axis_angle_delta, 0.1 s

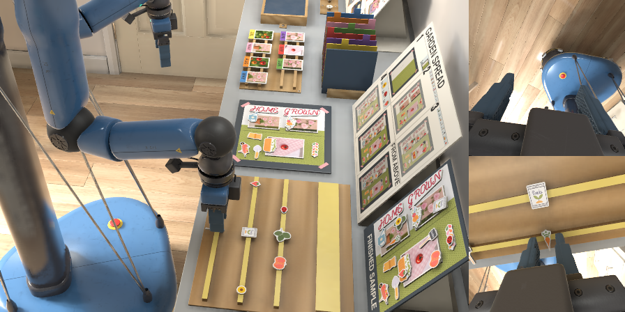R 321 -375 43, 0 0 -100, -35 -94 0, 26. L 301 290 38, 0 0 -100, 0 -100 0, 94. Base. Camera 168 -1175 953, 17 72 -67, 97 -23 0

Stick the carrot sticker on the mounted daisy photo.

right position: 0.0 0.0 -1.3; rotation: -0.55 0.23 0.80 0.5
left position: 0.0 0.0 0.0
base: 0.0 0.0 0.0
